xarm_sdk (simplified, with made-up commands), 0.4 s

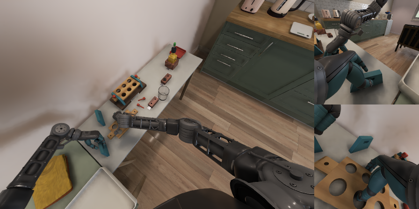R 531 144 882, 0 0 -100, 88 47 0, 83, tips 15 -2 125, 24 95 125, 7 96 125, -10 40 66. L 400 292 943, -56 -6 -82, -11 99 0, 18, tips 15 -23 125, 15 -69 125, 6 -44 75, -10 -41 66. Base. Camera 217 -23 1655, 40 -16 -90, -38 -92 0
right.set_servo_cartesian([530.8, 143.7, 881.8, 179.8, -0.2, 117.9])
right.set_gripper_position(732)
right.move_thumb(15.2, -2.1, 124.6)
right.move_index(23.9, 95.5, 125.4)
right.move_middle(6.5, 95.8, 125.0)
right.move_ring(-9.6, 39.8, 66.5)
left.set_servo_cartesian([400.0, 291.7, 943.3, 179.7, -34.6, -173.3])
left.set_gripper_position(159)
left.move_thumb(15.5, -23.5, 124.6)
left.move_index(15.1, -69.2, 125.3)
left.move_middle(6.2, -43.7, 74.8)
left.move_ring(-9.5, -40.6, 65.6)
base.move(0.0, 0.0, 0.0)

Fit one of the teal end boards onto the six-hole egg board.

right.set_servo_cartesian([529.4, 144.7, 880.7, 180.2, 0.1, 118.0])
right.set_gripper_position(613)
right.move_thumb(15.3, 4.1, 124.7)
right.move_index(23.8, 86.5, 125.4)
right.move_middle(6.5, 87.4, 125.9)
right.move_ring(-9.7, 39.9, 67.1)
left.set_servo_cartesian([399.8, 291.8, 943.3, 179.7, -34.6, -173.3])
left.set_gripper_position(48)
left.move_thumb(14.5, -32.7, 124.7)
left.move_index(15.2, -60.8, 125.4)
left.move_middle(6.1, -43.7, 75.1)
left.move_ring(-9.5, -40.6, 65.7)
